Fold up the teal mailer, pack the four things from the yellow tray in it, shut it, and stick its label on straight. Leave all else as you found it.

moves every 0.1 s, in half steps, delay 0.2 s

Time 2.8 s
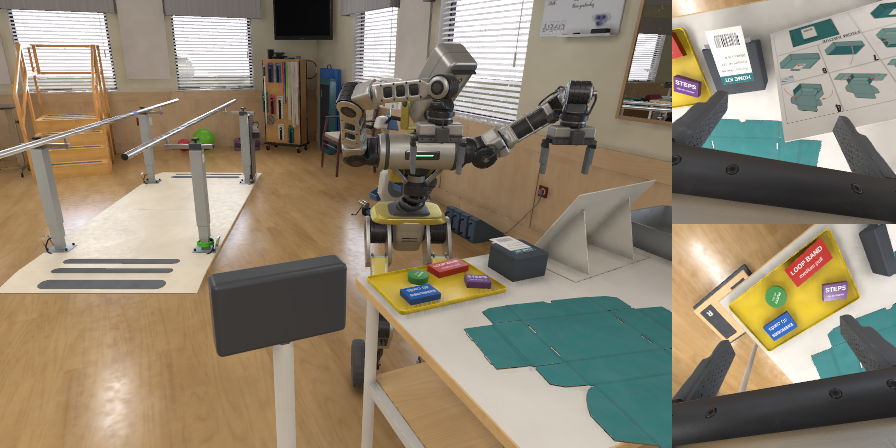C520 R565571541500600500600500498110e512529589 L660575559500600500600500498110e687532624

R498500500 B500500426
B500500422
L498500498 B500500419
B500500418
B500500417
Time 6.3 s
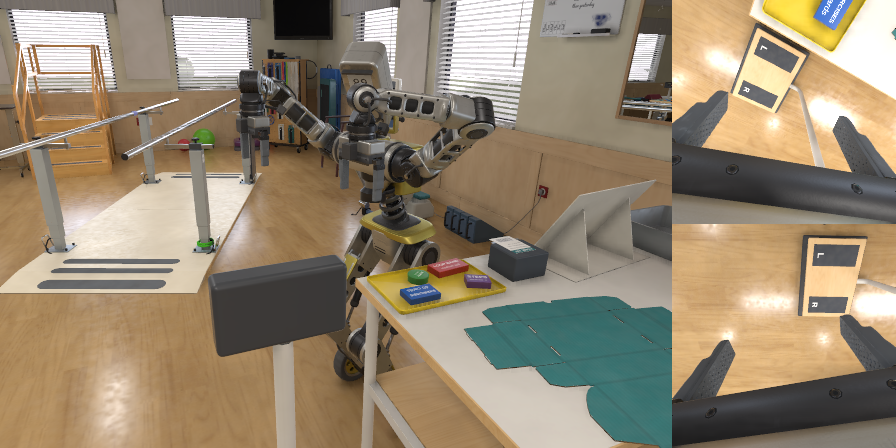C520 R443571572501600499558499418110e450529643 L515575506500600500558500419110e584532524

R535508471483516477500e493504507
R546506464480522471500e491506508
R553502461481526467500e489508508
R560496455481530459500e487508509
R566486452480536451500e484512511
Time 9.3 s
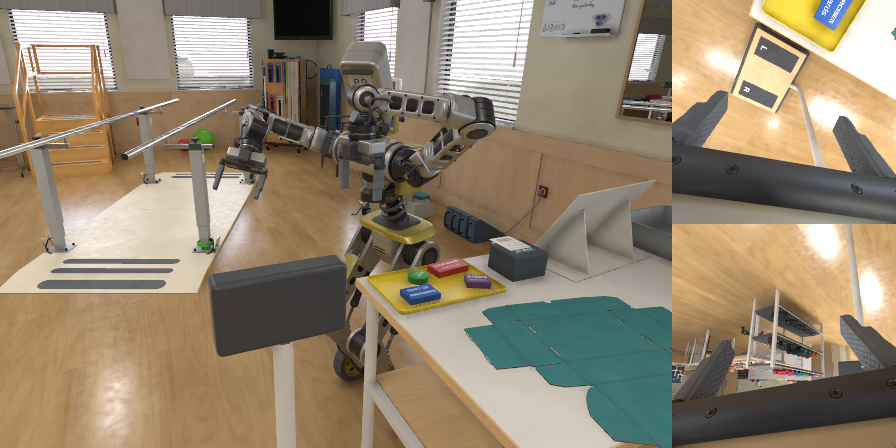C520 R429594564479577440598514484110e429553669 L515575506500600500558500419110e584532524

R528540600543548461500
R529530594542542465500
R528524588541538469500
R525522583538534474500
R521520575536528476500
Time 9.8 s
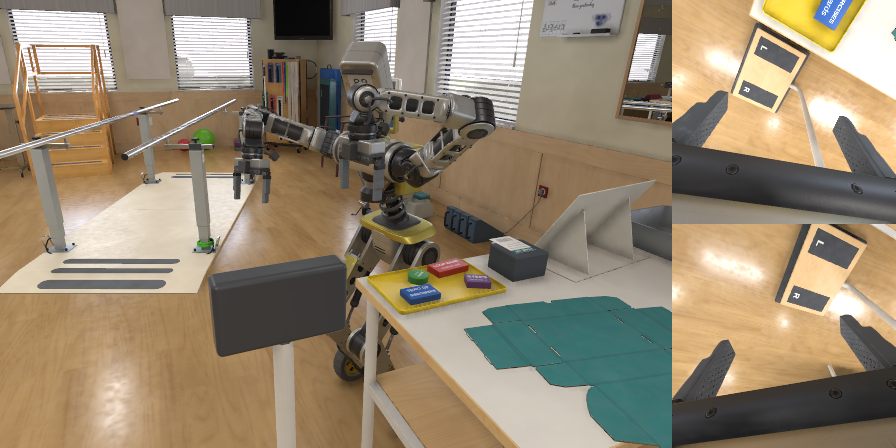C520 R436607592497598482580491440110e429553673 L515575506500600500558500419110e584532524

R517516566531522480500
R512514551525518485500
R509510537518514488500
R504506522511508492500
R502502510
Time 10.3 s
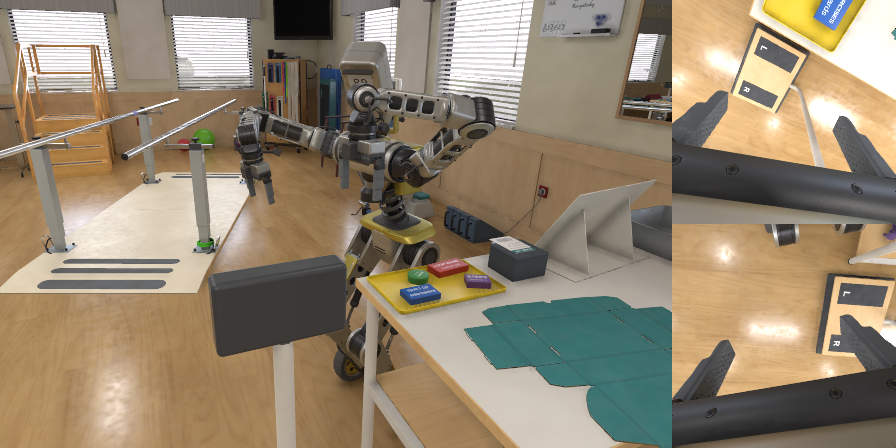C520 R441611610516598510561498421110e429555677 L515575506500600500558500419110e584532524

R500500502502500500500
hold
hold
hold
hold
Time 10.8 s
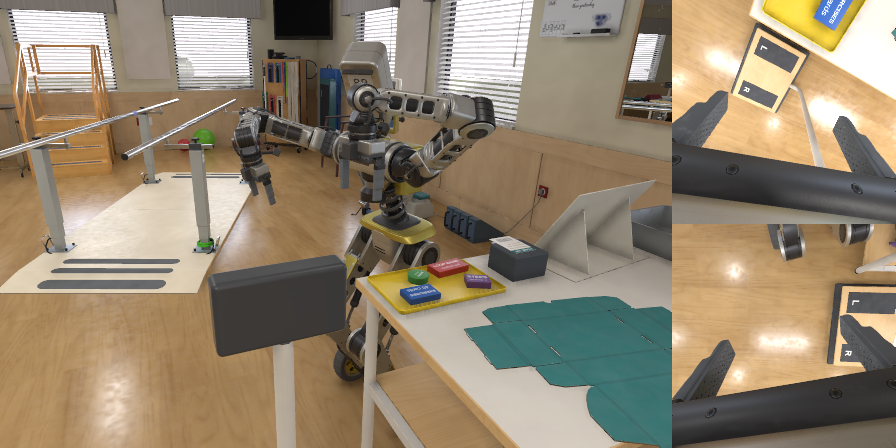C520 R442612613520597514558500419110e429556678 L515575506500600500558500419110e584532524

L502498498500496502500
L502496498501492504500
L503496495502488508500
L505494495500482512500
L505492493501478516500
L507488493504474518500
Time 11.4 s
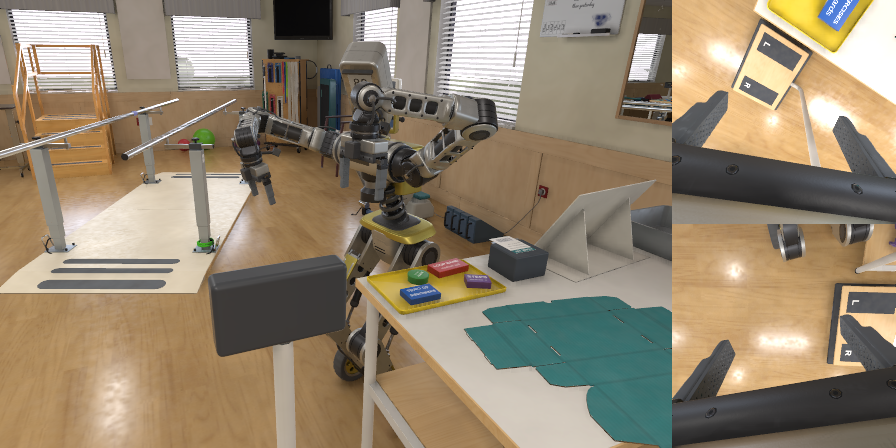C520 R442612613520597514558500419110e429556678 L516574506496600501564503423110e585533524

L506488491506468521500e533516503
L504486491509464525500e538518507
L504484491511462526500e539526502
L502484491514460528500e541534500
L499482494517458531500e541540500
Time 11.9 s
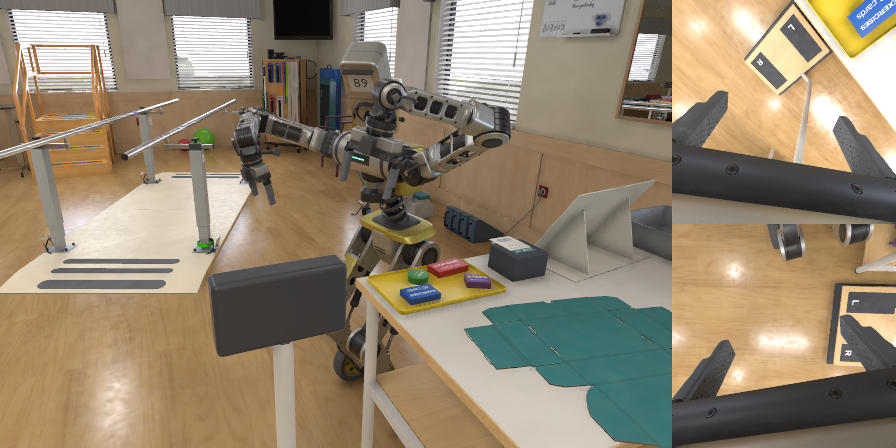C520 R442612613520597514558500419110e429556678 L517571503476597502581521445110e594538525

L495480497521458534500e540548498
L493478497526458538500e536552497
L490476500532460536500
L484474503536462538500
L479476506540466537500e514564487
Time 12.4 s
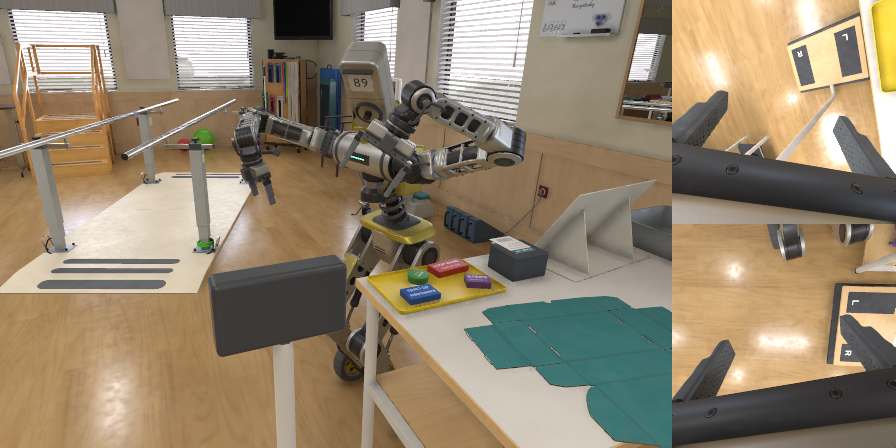C520 R442612613520597514558500419110e429556678 L516565502446584505583554485110e605549524

L478480511541472532500e507564486
L474488513540480529500e496566482
L469504517539490523500e487568476
L464522522533502514500e472564475
L459538529524514505500e464558473
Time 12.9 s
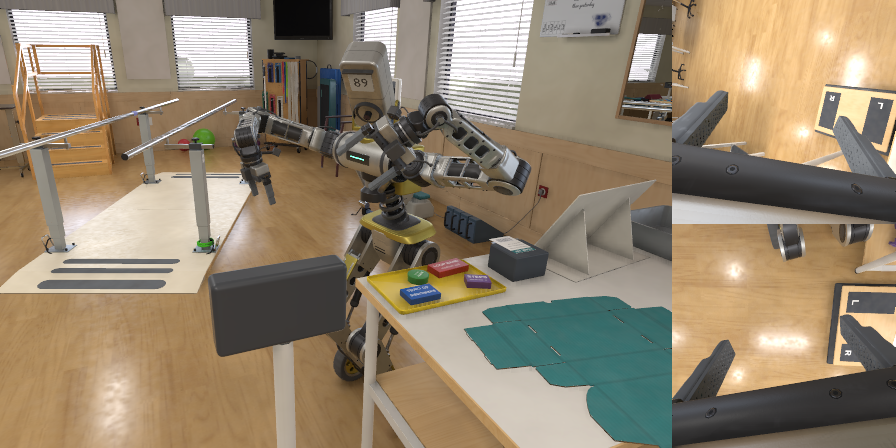C520 R442612613520597514558500419110e429556678 L510561505422561515562573528110e608566521

Re500498502 L454556536514524499500e456550472
R500502500 L452562544507530494500e450540473
L453562552500534492500e444532475
L455562558496536491500e442524477
L454560564492538489500e438514478
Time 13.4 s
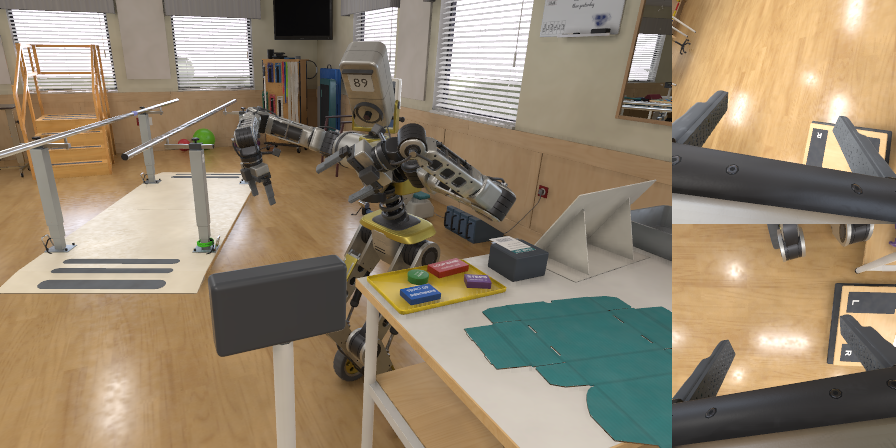C520 R442612613520597514558500419110e429556678 L498573514426556538567569529110e598581514

L457554570489540488500e432504479
L461550571487540488500e435496482
L469550569485540487500e432492485
L475548568483540487500e436486488
L480544563481540486500e435476491
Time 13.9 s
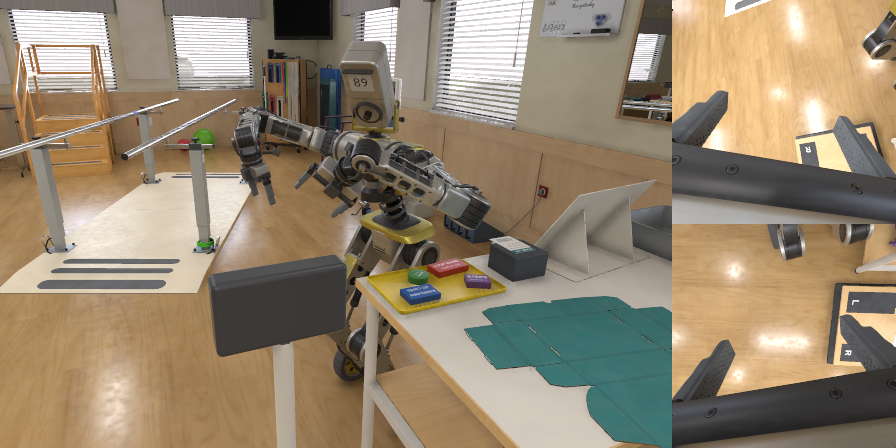C520 R442612613520597514558500419110e429555678 L487588532450566555578562496110e581584508

L487542556479538486500e440468494
L493540548479536486500e444468497
Re500498500 L498538541476534484500e447464500
L502536532476530484500e450460504
L507534523476528484500e456458507
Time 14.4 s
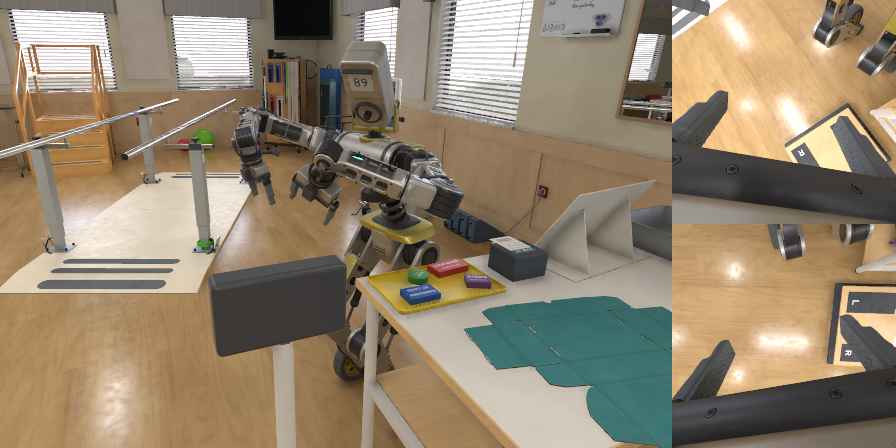C520 R442612613520597514558500419110e429555677 L483599547480582554577547458110e564578506

L509530514477526486500e463460508
L510526508477524486500e467462509
L511524502477520486500e468458513
L512520498479518486500e474464511
L513514493481516487500e476464513
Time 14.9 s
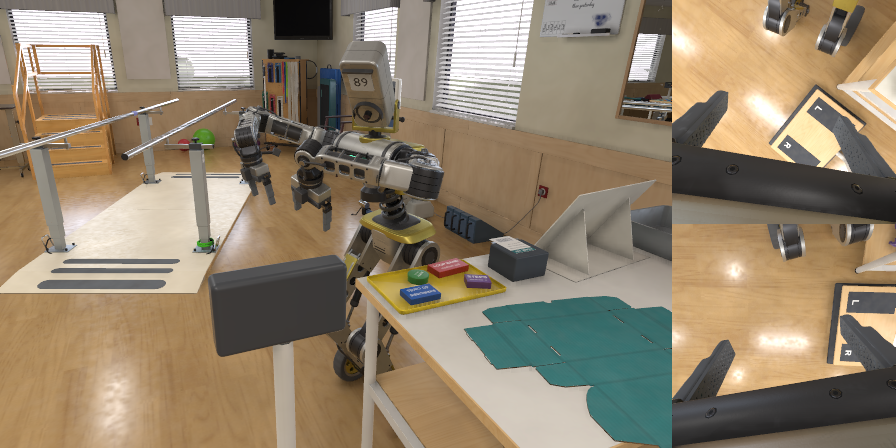C520 R442612613520597514558500419110e429555677 L485608552503593537568525431110e552567508

L513512491482512489500e482468512
L511510492484510491500e486472511
L509508492486508493500e487478509
L506506491491506494500e491482508
L505504493493506495500e495486505
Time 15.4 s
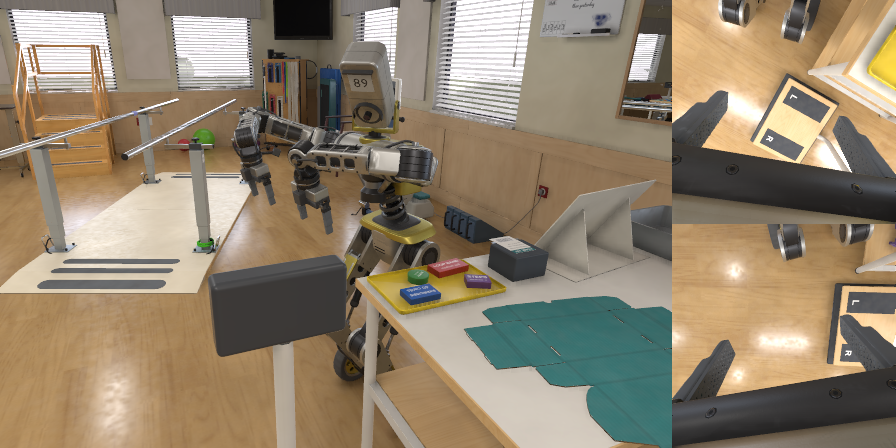C520 R442612613520597514558500419110e429556678 L488611550516597520561506421110e546558511

L503502495
hold
L500502500498500500500
L500500500
L500498500500500500500
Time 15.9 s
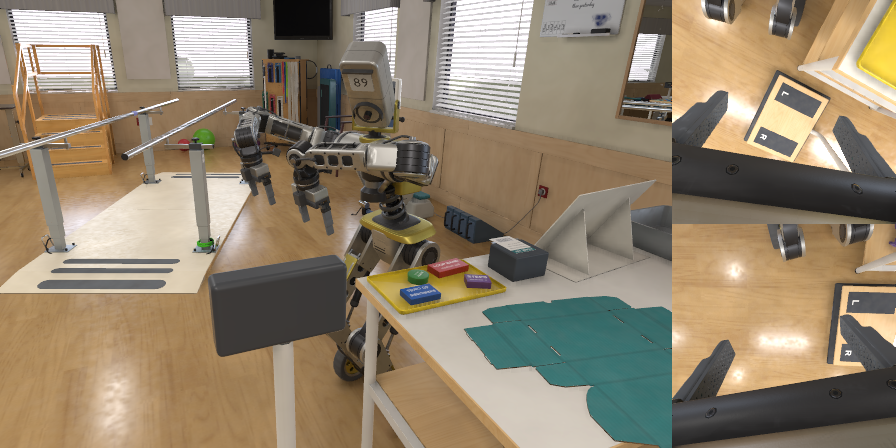C520 R442612613520597514558500419110e429555678 L489612549520597515558500419110e545555512

hold
R499500504498492500500
R497504515496478501500
R495506524494466501500
R495508526492462502500
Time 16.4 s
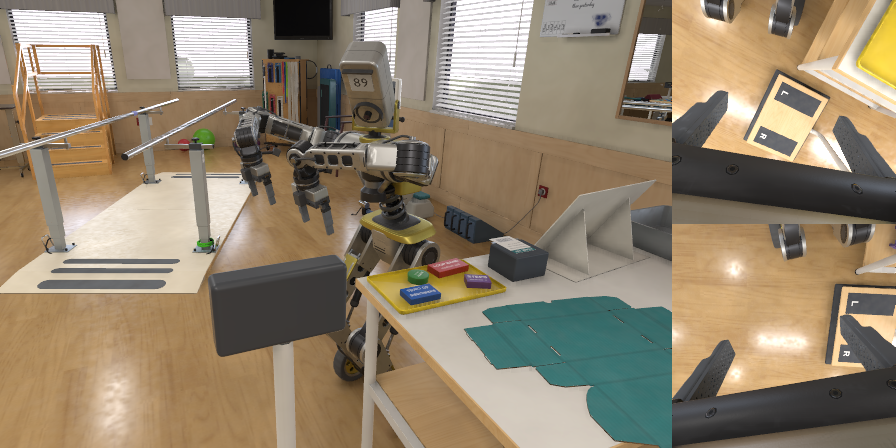C520 R442612614519597514562499421110e429555678 L489612549520597514558500419110e545555512

R495506526492462502500
R495506524493462504500
R493506524495462503500
R495508526494464501500
R495508526494464501500
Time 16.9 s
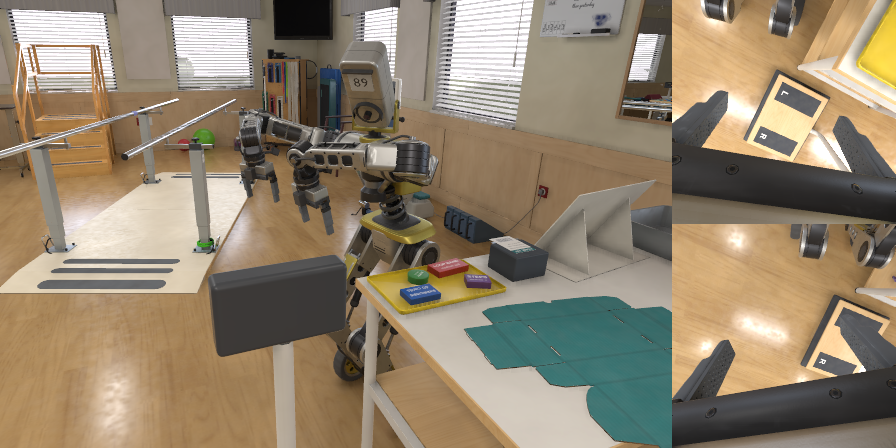C520 R440614621512598513585497447110e429558685 L489612549520597514558500419110e545555512

R495506526492462502500
R495506524492462502500e509506533
R493506524494464501500e509506533
R495506524495464503500e509510533
R495506526493464504500e511512536
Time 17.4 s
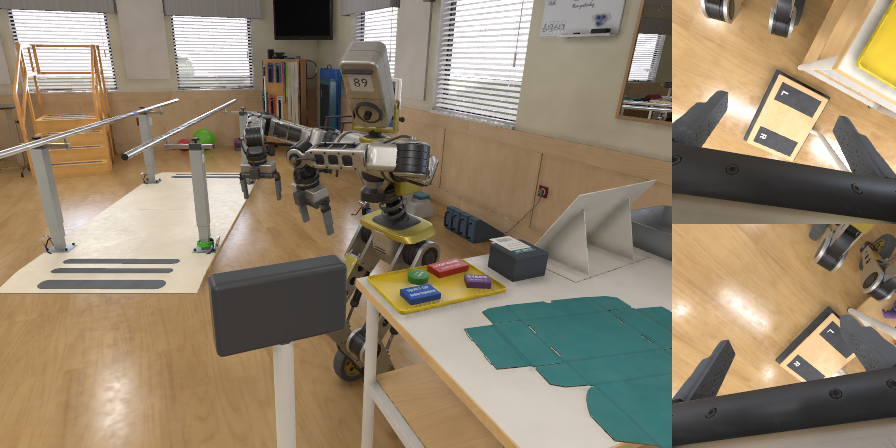C520 R439616627507599510598495480110e430561693 L489612549520597514558500419110e545555512

R495506526492462502500e513510536
R495506524494462501500
R495508524494462501500
R495508526494464501500 L500502500
R493506526492464502500
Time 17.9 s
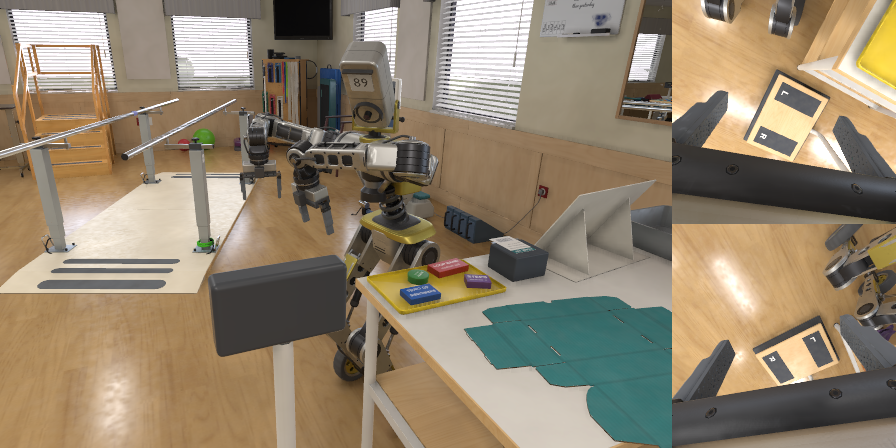C520 R437618634502600505599497514110e433564702 L489612549519597514558500419110e545555512

R495506524492462502500
R496504519495470503500
hold
R498502502500498500500
hold
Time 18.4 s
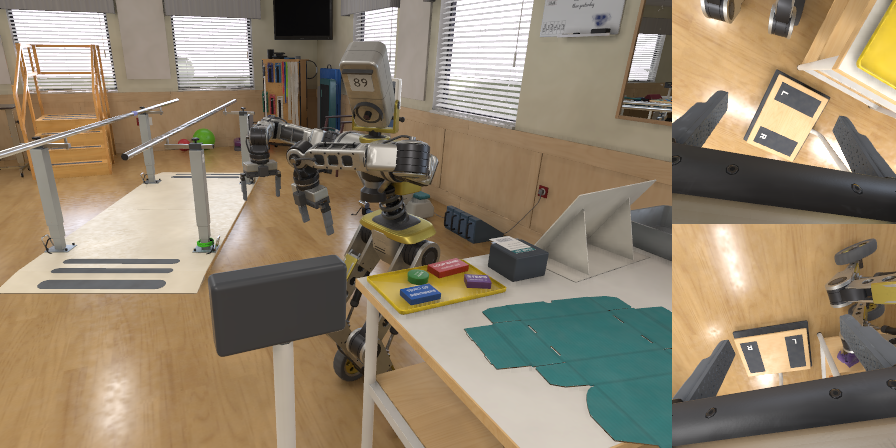C520 R436619640500600499590501543110e438568712 L489612549520597514558500419110e545555512

R500500500
B504500500
B513500500
B522500500
B521500500
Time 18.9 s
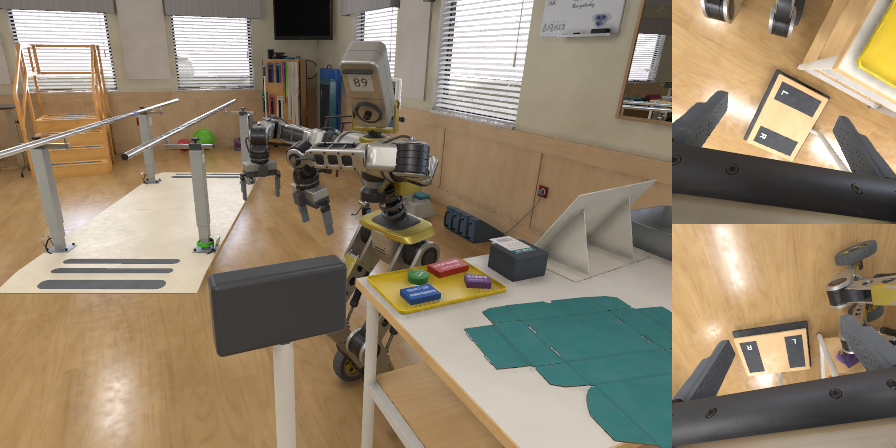C520 R435619639500600500590500543110e438568712 L489612548519597514558500419110e544555512

B511500502
B504500513
B504500531
R499500496 B508500548
L499502496 B511501558
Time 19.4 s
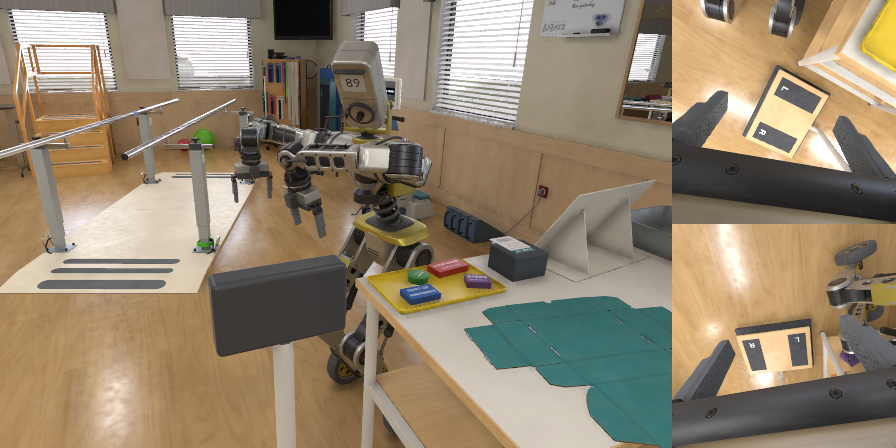C520 R429619633500600499589500545110e431568706 L485612543519597514560500420110e540555508

L502500500 B511501560
L502500500 B510501555
B508500542
B505500524
hold
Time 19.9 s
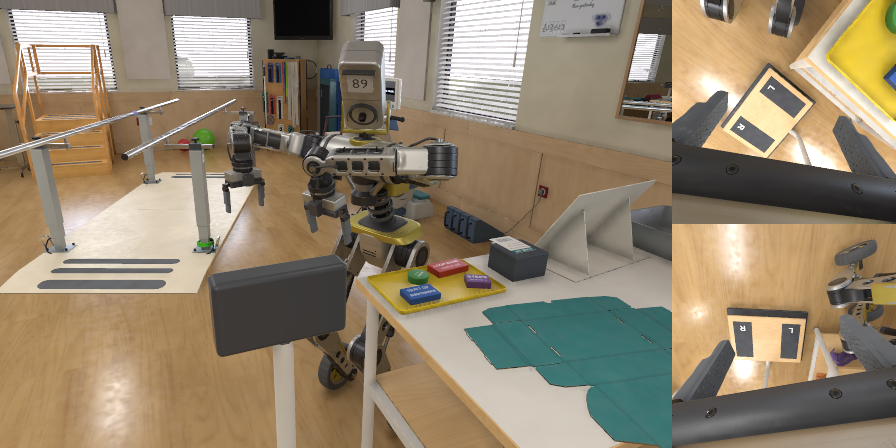C520 R427619607500600500578500562110e414568680 L499612530516597518575500434110e560555507

R501500504 L498498502 B500500501
B500500501
B501500504
B501500506
B502500508
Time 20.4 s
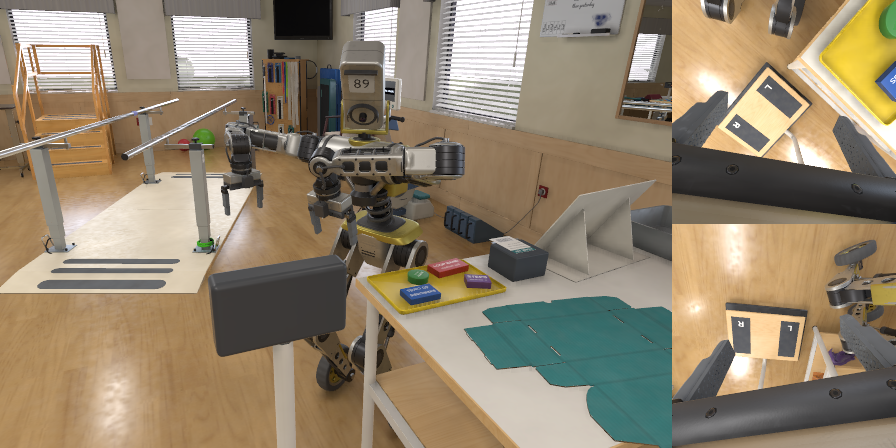C520 R427619603500600500576500565110e410568674 L501612529515597519577500436110e564555508

B502500509
B502500511
B502500512
R500500500 B502500513
B503500513
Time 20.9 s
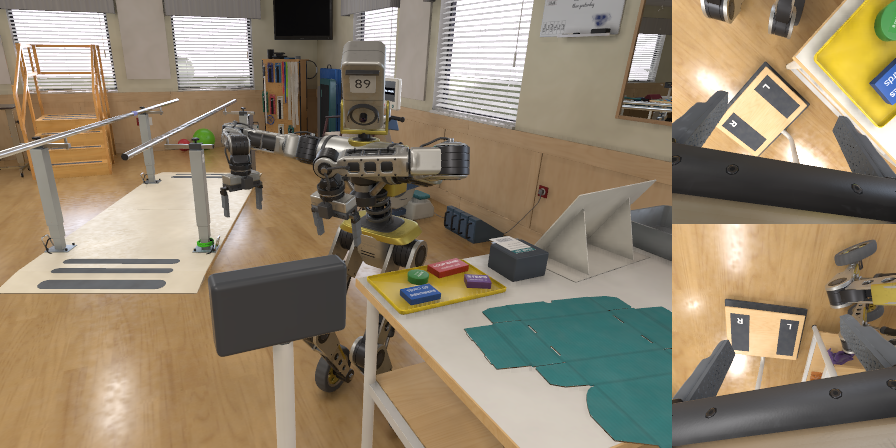C520 R427619599500600500574500567110e409568670 L504612527515597519579500439110e567555508

B503500514
B503500516
B503500517
B503500517
B503500517
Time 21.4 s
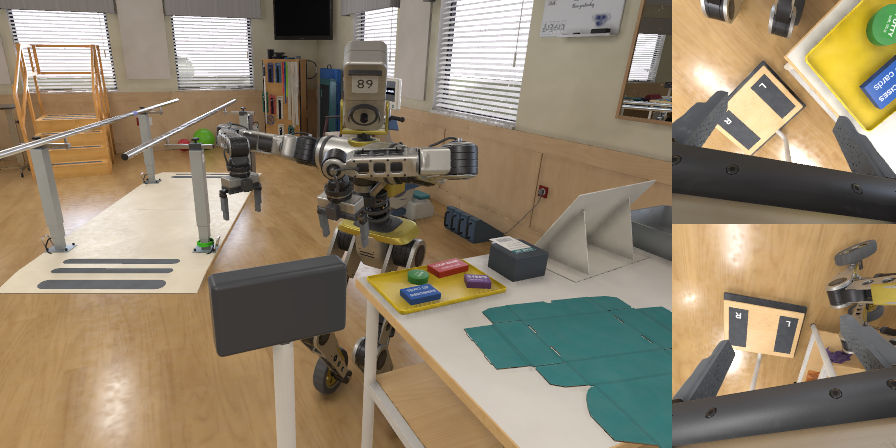C520 R427619592500600500570500571110e405568662 L508612525514597520582500443110e572555509

B503500518
B504500518
B504500518
B503500518
B503500518
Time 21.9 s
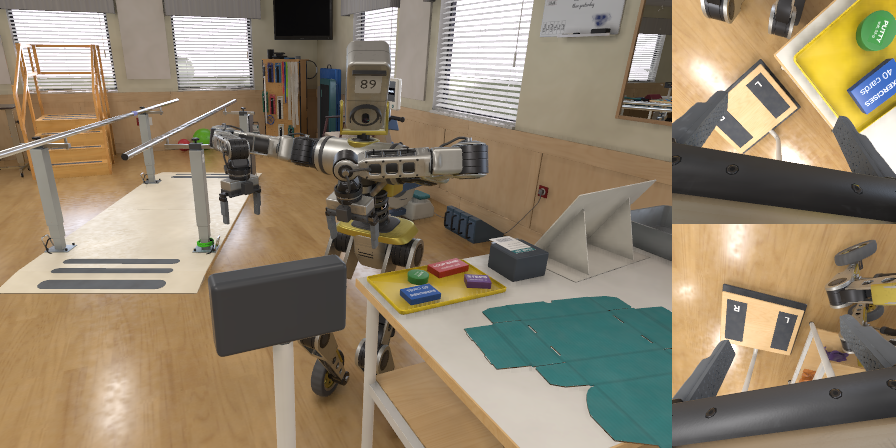C520 R429619584500600500566500576110e402568652 L514612522512597521586500449110e579555511

L500500500 B503500517
B504500517
B503500516
B503500515
B503500514
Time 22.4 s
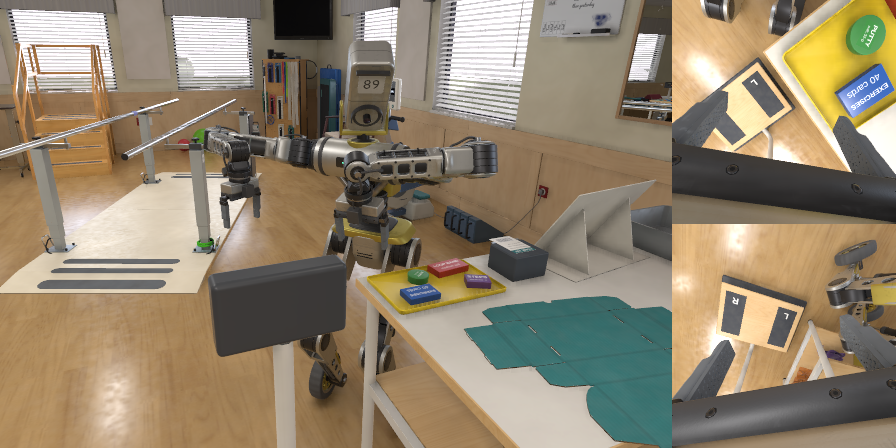C520 R430619576500600500560500580110e399568642 L519612519511597522589500455110e585555512

B503500514
B502500513
B502500512
B502500510
B502500508
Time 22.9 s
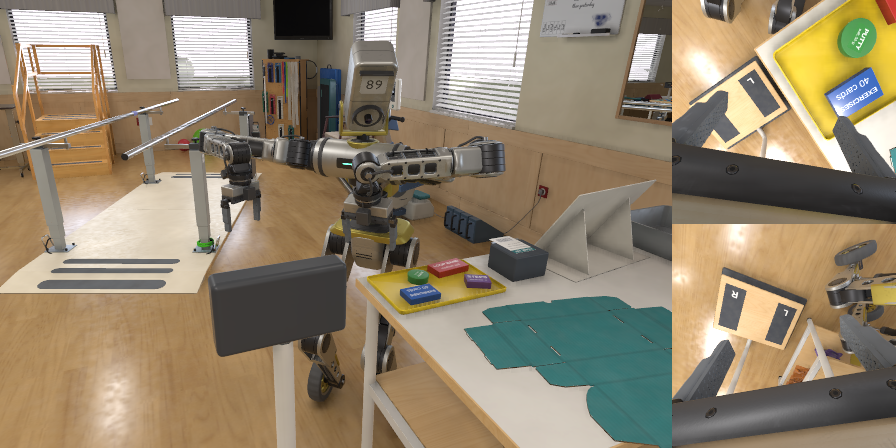C520 R432619570500600500556500583110e398568634 L524612518510597522591500459110e590555514

B501500507
B501500506
B501500505
hold
hold
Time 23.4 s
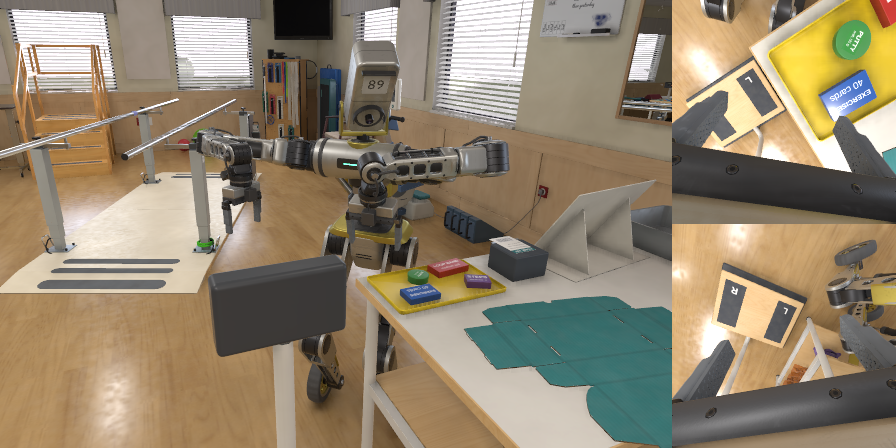C520 R433619567500600500554500584110e397568629 L526612517509597522592500462110e593555516

hold
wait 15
B500500502
B500500509
B499500521
B498500533
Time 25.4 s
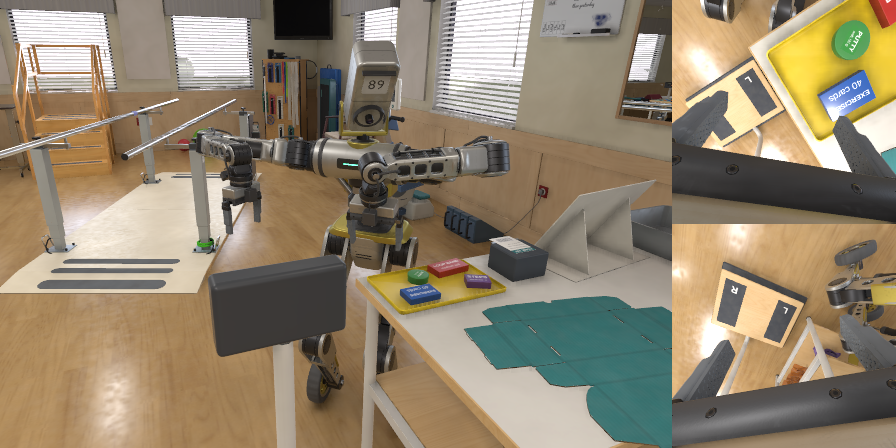C520 R433619566500600500553500585110e397568628 L527612517509597522593500462110e593555516

L502500500 B498500544
R502500498 B498500553
L502500500 B498500561
B497500568
B497500574
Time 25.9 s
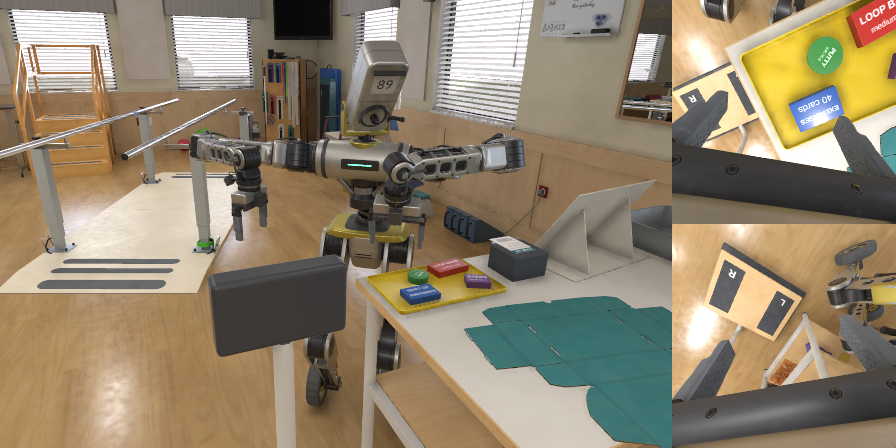C520 R443619553500600500540500592110e397568612 L542612519505597524597500477110e606555526

B497500578
B497499580
B497499580
B497500577
B497500574
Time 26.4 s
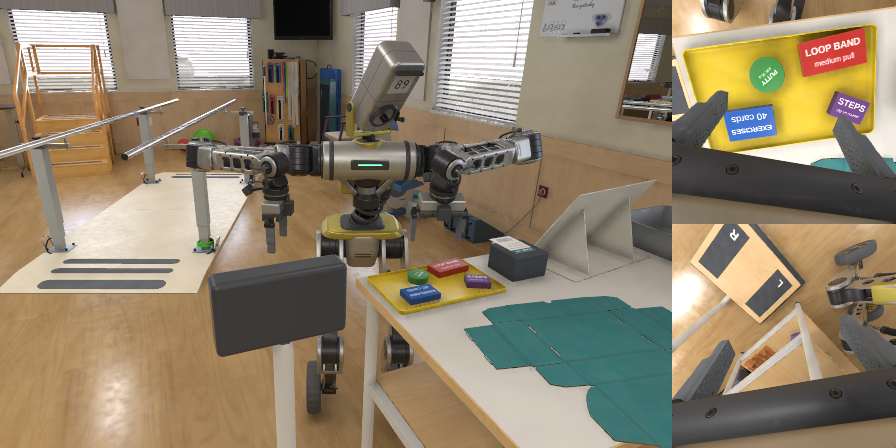C520 R464619533500600500513500599110e403568578 L570612529499597524600500505110e628555553

B497500569
B497500562
B498500553
B498500543
B499500533
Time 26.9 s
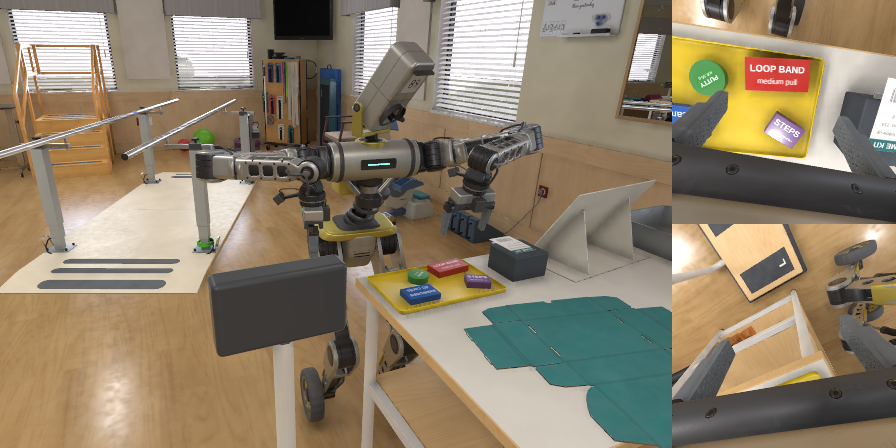C520 R488619522500600500487500599110e419568548 L591612544492597523595500530110e642555583

R498500500 B499500522
B500500510
R498500500 L498500498 B501500502
B504500499
B506500500
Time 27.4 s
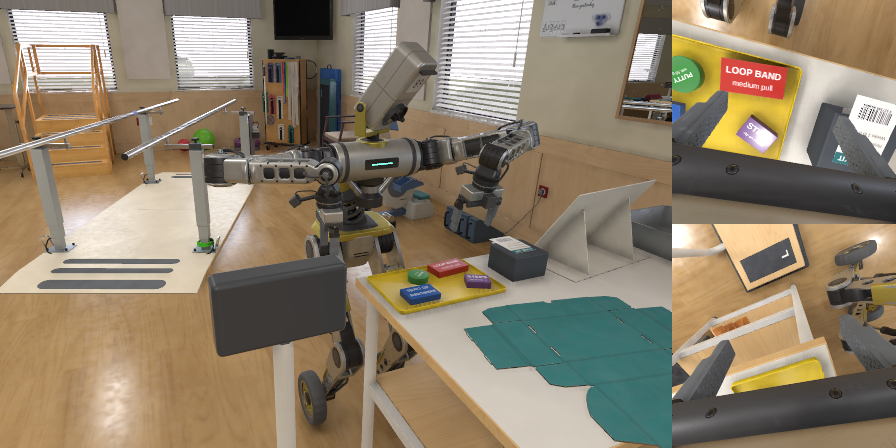C520 R497619519500600500478500598110e427568537 L597612551491597522592500538110e645555597

B508500500
B509500500
B508500500
B505500501
hold
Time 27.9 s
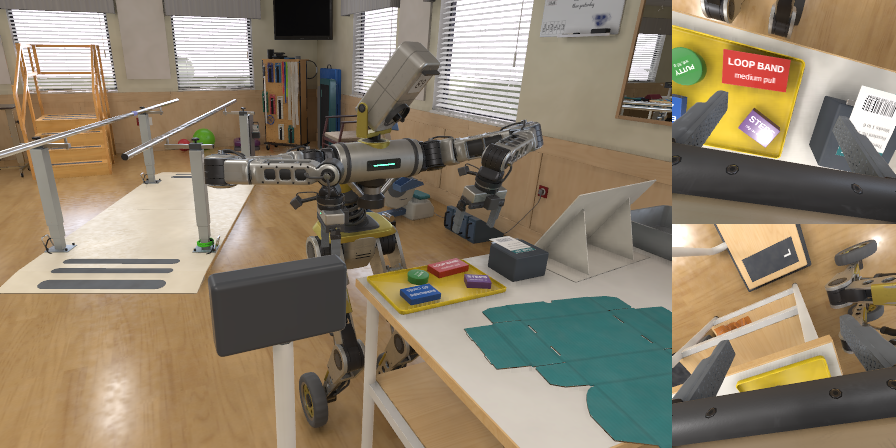C520 R498619516500600500479500598110e428568535 L599612547491597522592500538110e646555593

hold
hold
hold
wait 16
B493500499
B481500497
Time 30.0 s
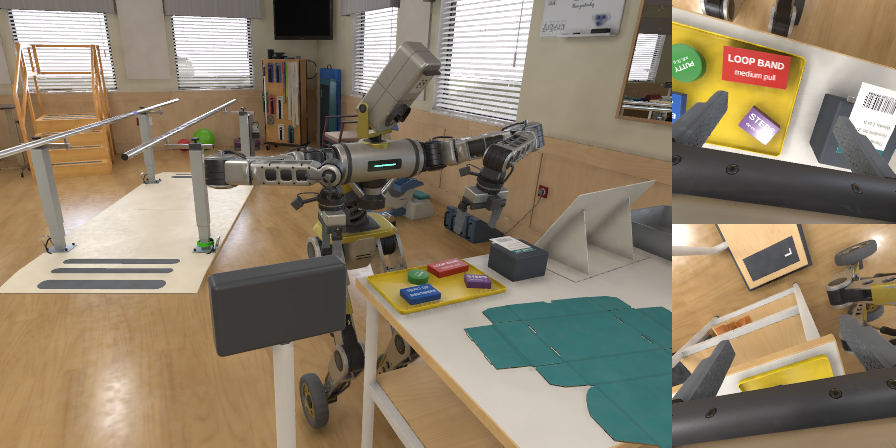C520 R498619515500600500478500598110e428568533 L599612546491597522592500538110e647555592

B466500494
B454500492
B445501491
B440501490
B439501490
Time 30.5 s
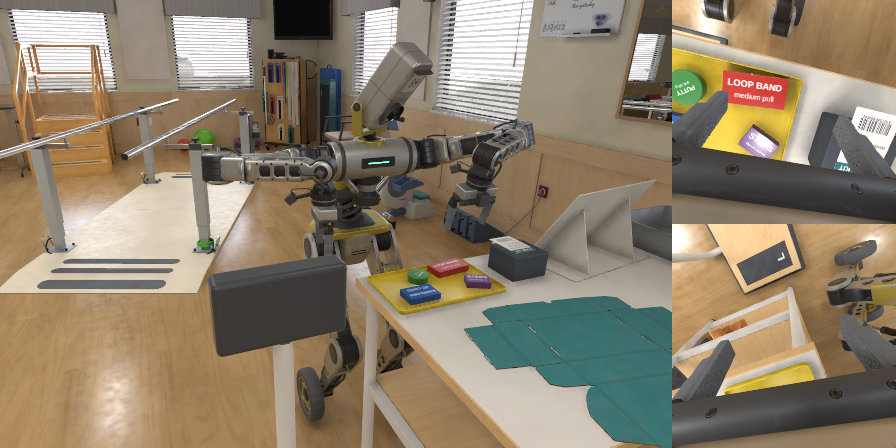C520 R492619527500600500480500598110e422568547 L593612557491597523593500537110e642555602

B442500491
B450500492
B460500493
B473500495
B488500498
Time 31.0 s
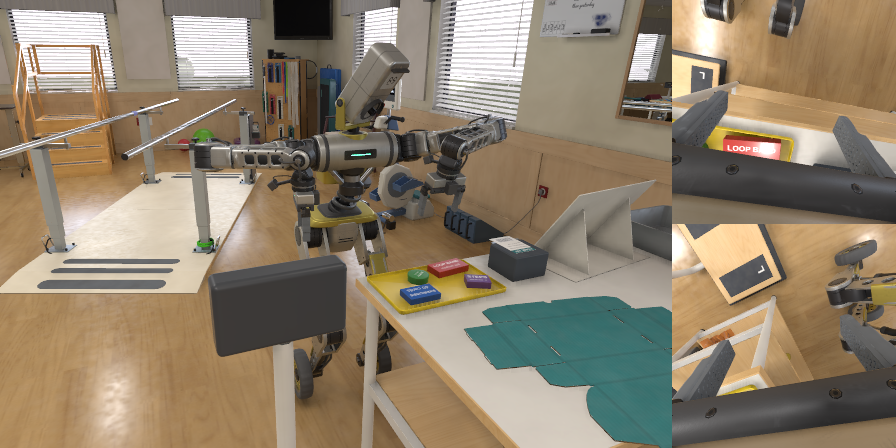C520 R477619557500600500483500599110e409568579 L580612584492597523594500534110e630555627

B502500506
B512500521
B520501538
R502500500 L502500502 B527502552
R504500499 B533502562
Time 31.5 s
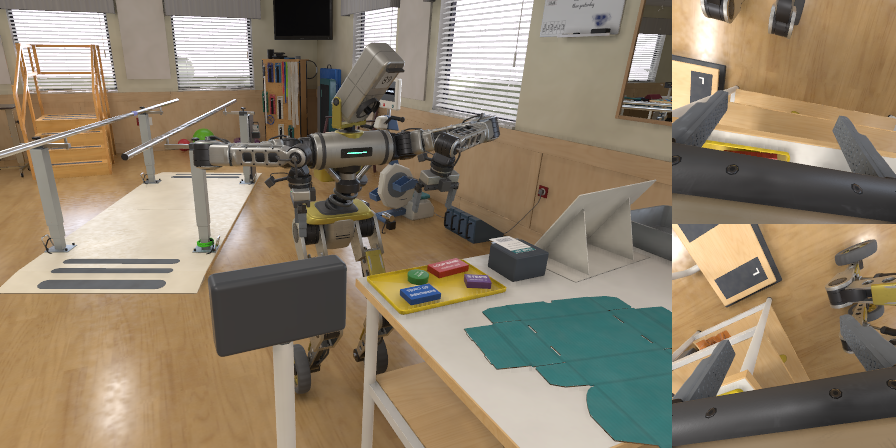C520 R477619562500600500482500598110e408568582 L579612589492597522594500535110e629555634

B536502568
B535502568
R500500500 B532502563
B527502554
B521501541
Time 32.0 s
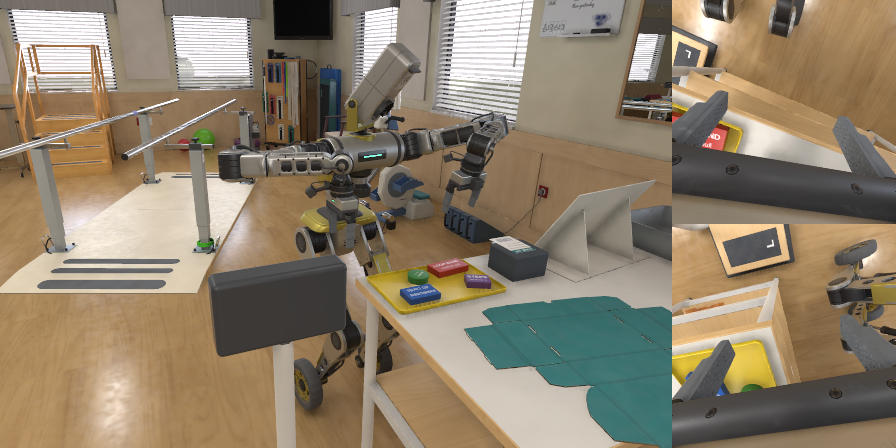C520 R509619541500600500460500592110e437568546 L602612591486597520583500555110e640555646

B512500524
hold
R496500501 L498500498 B500500499
L498500498 B501500496
B503500496
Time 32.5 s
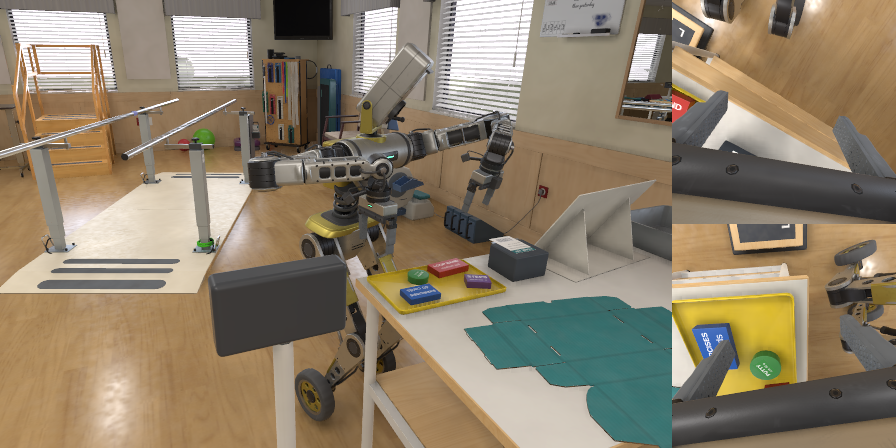C520 R529619533500600500449500586110e456568528 L614612595484597518575500566110e645555654

B505500495
B505500494
B506500493
B507500492
B508500491
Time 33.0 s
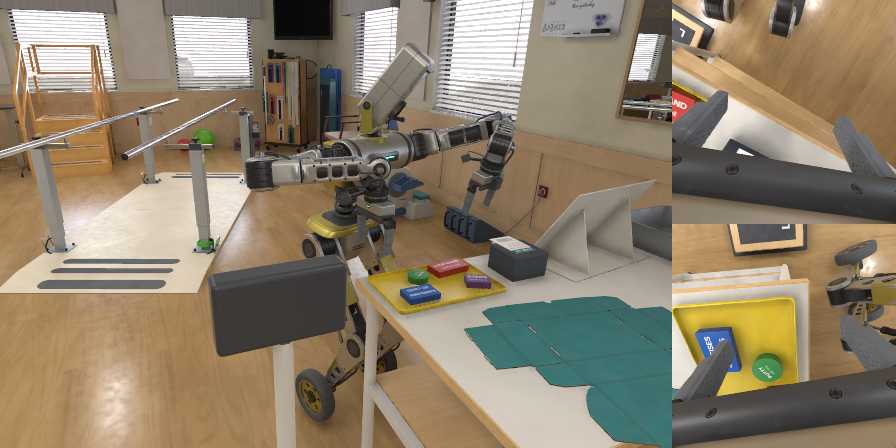C520 R527619532500600500450500587110e455568529 L614612592484597518577500564110e646555650

B508500490
B509500489
B510500488
B510500487
B510500487
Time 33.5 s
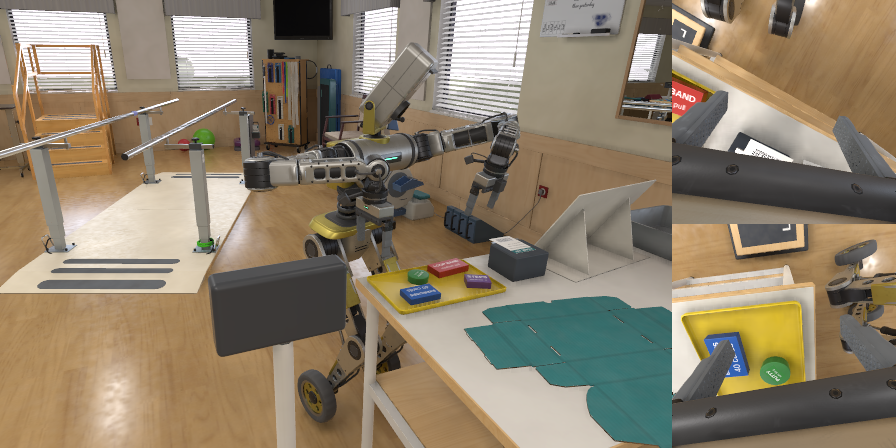C520 R526619529500600500453500588110e454568528 L615612586485597519579500562110e649555643

B511500487
B511500486
R500500500 B511500486
B511499486
B511499487
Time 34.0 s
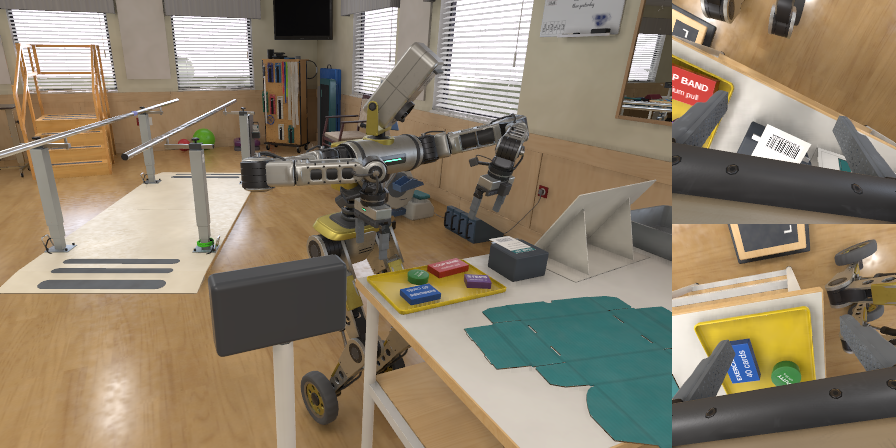C520 R525619525500600500458500591110e452568527 L616612577486597520582500558110e653555632

B510500487
B510500487
B510500488
B509500489
B508500489
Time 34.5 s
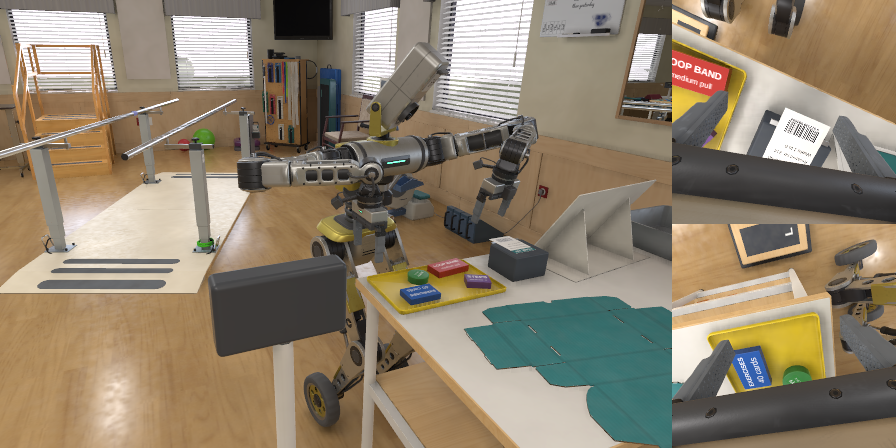C520 R522619521500600500462500593110e450568527 L616612568487597520585500553110e656555621

B508500490
B507500491
B506500492
B505500493
B504500495
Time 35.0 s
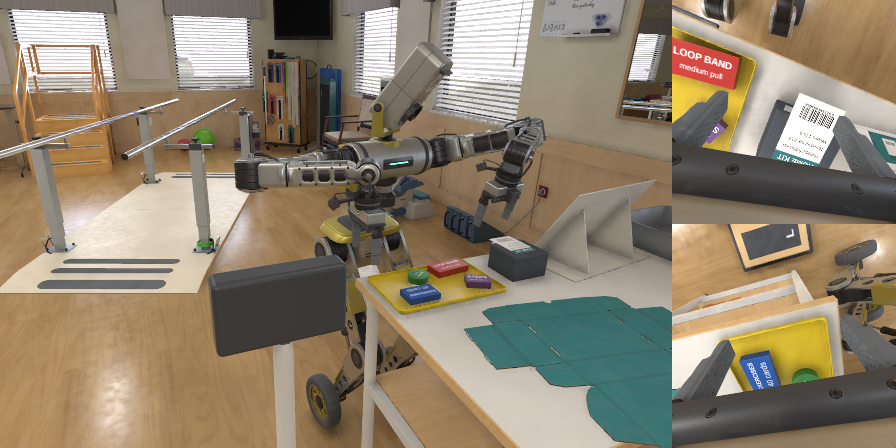C520 R520619517500600500466500594110e449568526 L616612561488597521587500550110e658555613

B503500496
B503500497
hold
hold
hold
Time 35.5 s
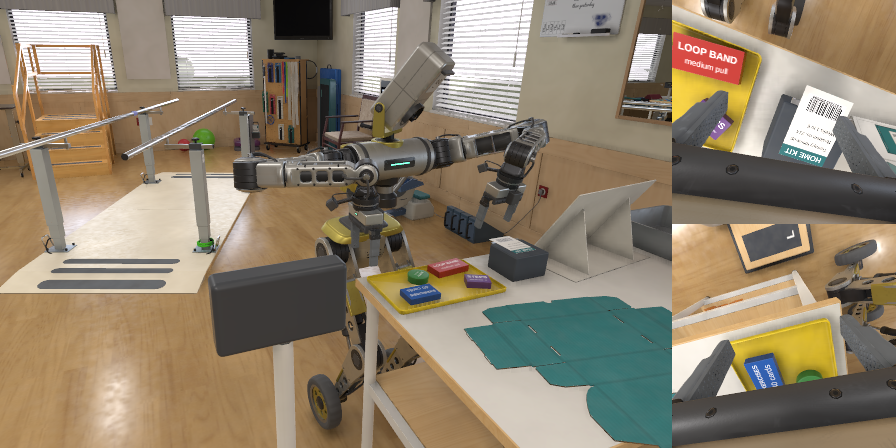C520 R519619516500600500468500595110e448568526 L616612558488597521587500548110e659555609

hold
hold
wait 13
B500500499
B500500489
B500500471
